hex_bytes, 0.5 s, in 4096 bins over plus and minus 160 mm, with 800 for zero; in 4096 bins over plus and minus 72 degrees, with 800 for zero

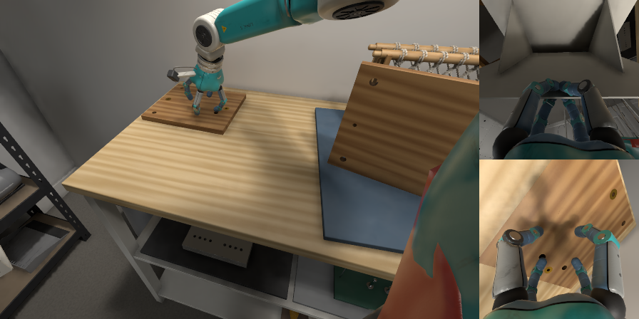R -102 325 605, -24 93 29, 34 -20 92, 65, tips 0 -40 124, 39 0 123, 0 39 123, -39 0 123. L -462 31 -5, 3 100 -4, 3 4 100, 2, tips 0 9 121, 8 0 122, 0 -7 122, -7 0 122. Base. Head -46 42. Camera 370, 0 67 74, 100 0 0

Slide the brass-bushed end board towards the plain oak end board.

7CB7F389D80480C8047AD800800800800800800800800800800800800800800800800800800FFF8008008008008008008008008007F3800800800800800800800
